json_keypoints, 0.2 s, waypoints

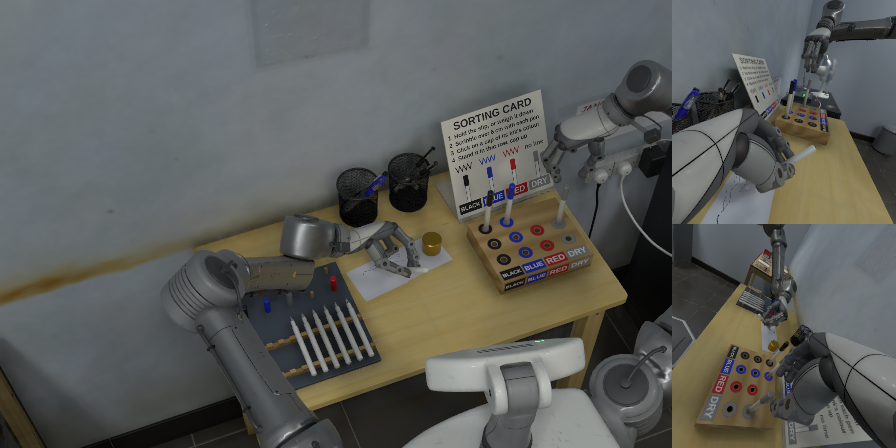R 592 -431 195, -2 5 -100, 34 94 4, 33, tips 15 26 134, 26 75 135, 7 75 135, -11 44 71. L 588 -95 62, -54 -47 -70, -55 83 -12, 4, tips 17 -41 133, 25 -62 135, 7 -62 134, -11 -39 65. Base. Camera -451 394 1602, 60 -20 -77, -35 -94 -3
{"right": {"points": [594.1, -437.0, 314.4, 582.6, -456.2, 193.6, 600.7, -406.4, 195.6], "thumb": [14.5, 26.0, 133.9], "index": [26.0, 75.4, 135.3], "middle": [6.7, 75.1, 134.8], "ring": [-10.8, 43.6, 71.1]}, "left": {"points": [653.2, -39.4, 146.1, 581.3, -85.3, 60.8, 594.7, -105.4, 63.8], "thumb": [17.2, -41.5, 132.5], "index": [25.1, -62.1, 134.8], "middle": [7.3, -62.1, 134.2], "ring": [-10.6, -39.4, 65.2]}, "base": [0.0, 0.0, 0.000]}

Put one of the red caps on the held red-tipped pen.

{"right": {"points": [594.1, -436.7, 314.1, 582.4, -456.0, 193.3, 600.6, -406.3, 195.2], "thumb": [14.3, 26.6, 133.9], "index": [26.0, 74.9, 135.3], "middle": [6.6, 74.9, 134.7], "ring": [-10.8, 43.6, 71.2]}, "left": {"points": [648.7, -31.5, 145.7, 577.7, -79.1, 60.9, 588.7, -95.6, 63.3], "thumb": [18.2, -65.4, 122.3], "index": [23.4, -50.3, 129.4], "middle": [6.1, -50.2, 128.9], "ring": [-10.6, -39.3, 65.2]}}
